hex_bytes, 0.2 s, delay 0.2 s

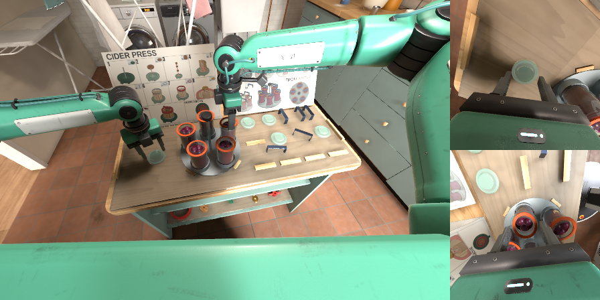R 13 395 431, 0 100 0, 20 0 -98, 64. L -260 485 359, 0 100 0, 85 0 52, 58. Camera 540, 0 80 60, 100 0 0

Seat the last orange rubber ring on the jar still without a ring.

7FC7F98557FB8058004BA802802853800800800786
